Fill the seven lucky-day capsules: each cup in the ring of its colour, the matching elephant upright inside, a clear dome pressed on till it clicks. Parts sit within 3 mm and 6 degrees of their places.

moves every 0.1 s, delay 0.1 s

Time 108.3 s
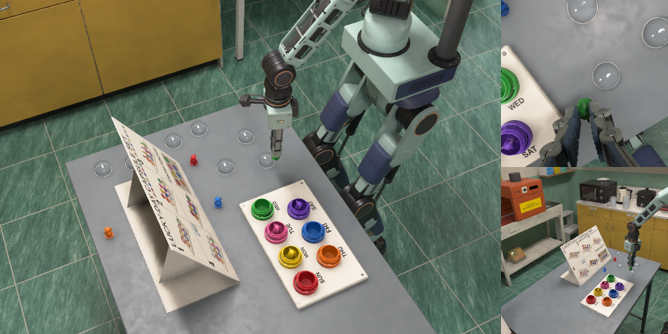C552 R513812512500600500467500595014e569679538

R496500480499462500500
R495499480499461500500
R494499480500461500500
R494499478499461500500
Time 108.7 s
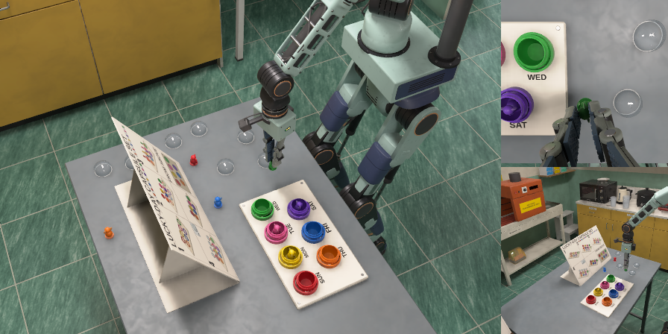C552 R511812503500600500419500559014e564681538

R494499478499462500500
R493499477499462500500
R493500475500462500500
R493503473500462500500
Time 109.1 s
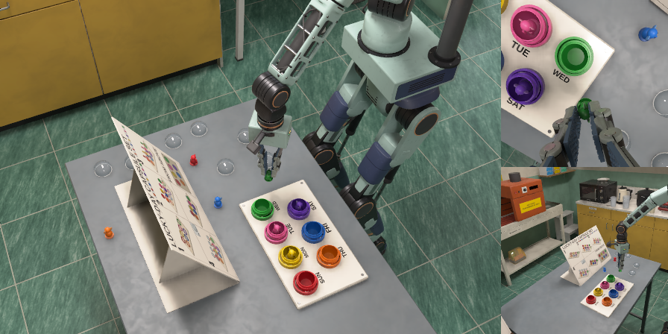C552 R508812493500600500400500505014e558685537

R493505471499463500500e488516491
R493508475499470500500
R495509480499479500500
R497506488499489500500
